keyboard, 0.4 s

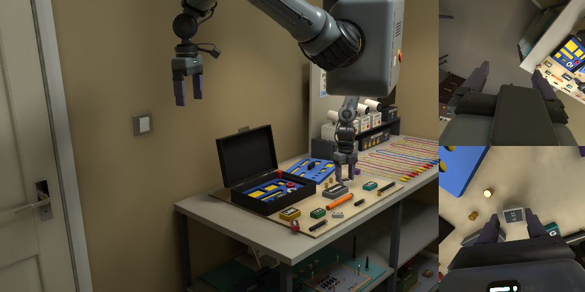R 524 755 1898, 0 100 0, 93 0 36, 56. L -99 257 1334, 0 100 0, 44 0 90, 94. Base. Camera 803, -1 29 96, 100 4 0

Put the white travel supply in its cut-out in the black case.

R> a1 f11
